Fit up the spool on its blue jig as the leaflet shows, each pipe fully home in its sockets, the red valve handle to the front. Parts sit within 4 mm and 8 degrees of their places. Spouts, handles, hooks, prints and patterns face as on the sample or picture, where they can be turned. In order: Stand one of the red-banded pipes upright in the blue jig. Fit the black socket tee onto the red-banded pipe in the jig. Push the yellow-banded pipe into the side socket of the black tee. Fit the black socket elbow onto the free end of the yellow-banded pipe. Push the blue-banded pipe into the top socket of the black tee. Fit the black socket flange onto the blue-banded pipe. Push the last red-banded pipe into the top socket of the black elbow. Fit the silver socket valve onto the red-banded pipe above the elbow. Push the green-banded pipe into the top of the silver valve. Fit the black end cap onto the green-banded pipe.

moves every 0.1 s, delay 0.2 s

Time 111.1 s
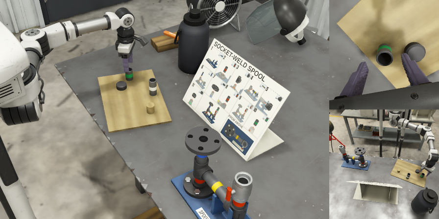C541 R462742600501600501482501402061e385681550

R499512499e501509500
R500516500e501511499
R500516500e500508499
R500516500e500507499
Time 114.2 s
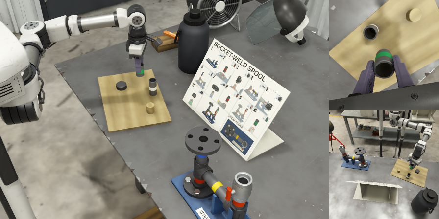C541 R477723566501600500482500402032e387674550

R526480446
R526480446
R526480446500501500500
R526480446
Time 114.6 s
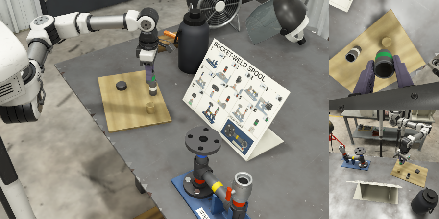C541 R489714542501600500483500402032e397669550

R526481447
R526482447
R526482446
R526482446
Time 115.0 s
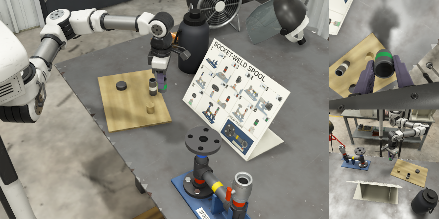C541 R500706518501600500482500402032e413663548

R526482446e545489481
R526482446
R527483446
R527483445
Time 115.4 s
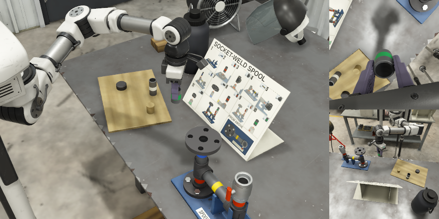C541 R511698494500600500482500402032e432656542

R526484445
R526484445
R526484446500501500500
R526484446
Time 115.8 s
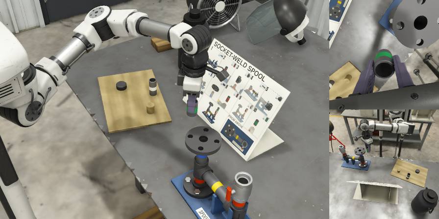C541 R523691470500600499482499402032e451650529

R527484445
R526485445
R526485445
R527486445
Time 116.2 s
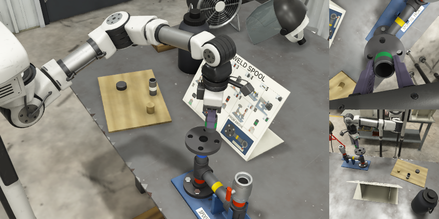C541 R534684446500600500481500402032e468645509

R527490445
R526497447
R521510456
R516522469
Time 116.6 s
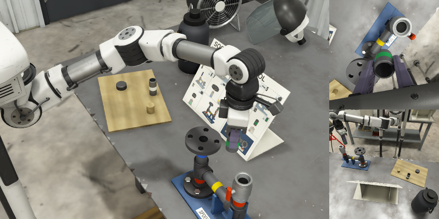C541 R546679422500600499481499402032e479643483

R510525484
R504521495
R500511500
R500503501
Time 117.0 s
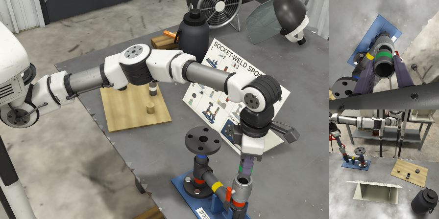C541 R551688410500600500481500402032e484648467

hold
hold
R500500500
R499502500
R499504499
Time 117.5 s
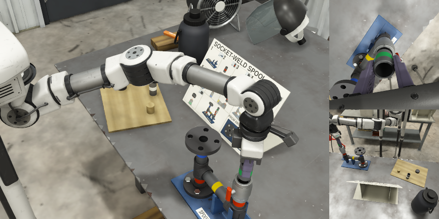C541 R551690410500600499481500402032e484649468

R499504500
R500502500
R500502500
R500504500
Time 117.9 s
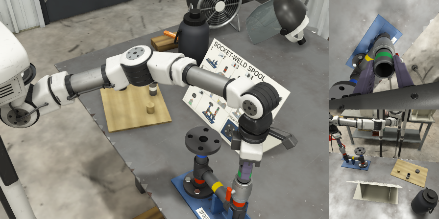C541 R551691410500600500481500402032e484650469

R500505500
R500505500
R500505500
R499505500
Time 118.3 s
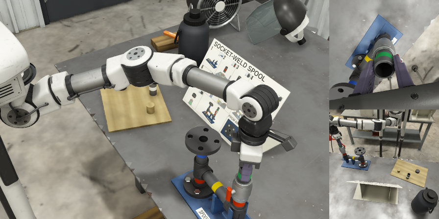C541 R551693410500600500481500402032e484651469

R499505500
R500503500
R500502500500501500500
hold
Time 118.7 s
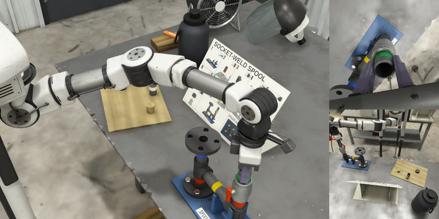C541 R551695410501600499481499402032e485651470

R500502500500500500500
hold
R500500500
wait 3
R500500500500500500516
hold
hold
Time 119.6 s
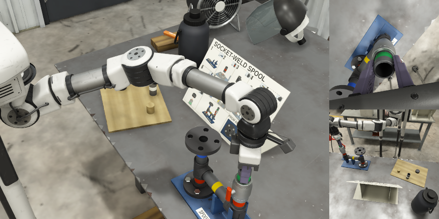C541 R551695410501600499480499402032e485651470

hold
hold
hold
R500492500500500500513
R500482501
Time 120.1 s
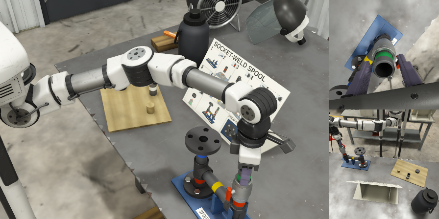C541 R551695410501600499480499402048e485651470

R496470507
R490464516
R481473534
R474489549
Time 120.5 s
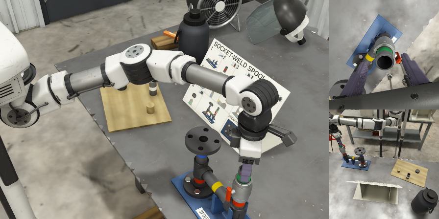C541 R550688411501600499480499402061e483648470

R470503556
R468511556
R468515555
R469516555
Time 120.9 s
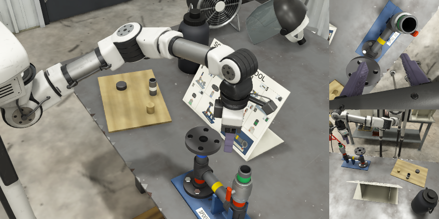C541 R540681430501600499480499402061e476643492

R469516556500499501500
R468516556
R468517555e459513545
R469517555e458516541
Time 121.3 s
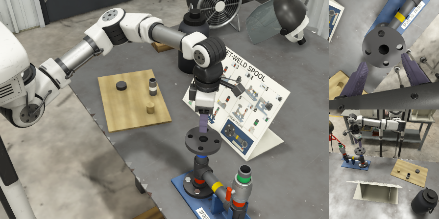C541 R527688454501600499481499402061e462645516

R469517555
R469517554
R470517554
R470518554
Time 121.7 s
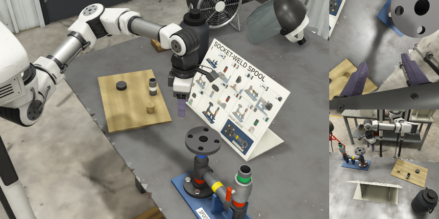C541 R513695478501600499481499402061e443651535

R469518554
R469518554
R470519554
R470519554501499500500
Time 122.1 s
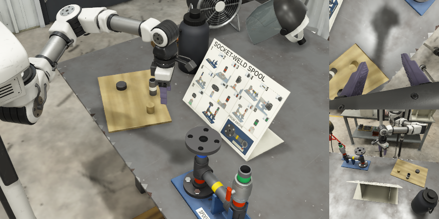C541 R500703502501600499481499402061e421658546

R470520553
R470520553e458517502
R470520553500500501500e462517500
R470520553e464515498
